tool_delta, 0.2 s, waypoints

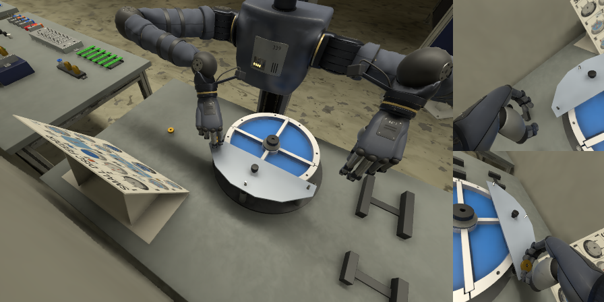R -27 509 433, 1 100 0, 14 0 -99, 17, tips 14 32 124, 24 64 125, 6 64 125, -10 42 56, -22 42 51. L 294 398 262, 0 100 1, 51 0 86, 31, tips 15 -24 124, 24 -70 126, 6 -70 125, -10 -40 66, -22 -39 59. Base. Camera 641, 1 80 60, 100 -1 0

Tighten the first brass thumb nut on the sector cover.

R501501500500499552485t503517494i499492497m500491497r500501499l500500500 L500500500500500500501t499500500i500499500m500500500r500500500l500500500 B500500500
